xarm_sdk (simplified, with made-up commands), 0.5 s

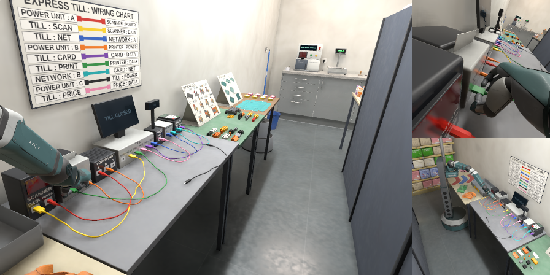R 661 -493 833, 45 11 -89, 31 -95 4, 12, tips 18 28 106, 17 66 108, 7 43 74. Base. Camera -165 -241 1343, 63 -69 -36, -73 -68 5
arm.set_servo_cartesian([660.7, -493.0, 832.8, 177.5, -27.4, 19.0])
arm.set_gripper_position(106)
arm.move_thumb(17.8, 27.7, 106.1)
arm.move_index(17.4, 66.2, 108.0)
arm.move_middle(6.6, 43.2, 73.8)
base.move(0.0, 0.0, 0.0)

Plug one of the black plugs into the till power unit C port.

arm.set_servo_cartesian([635.0, -500.9, 866.4, 176.7, -26.2, 18.8])
arm.move_index(17.6, 66.5, 107.5)
arm.move_middle(6.6, 43.4, 73.6)
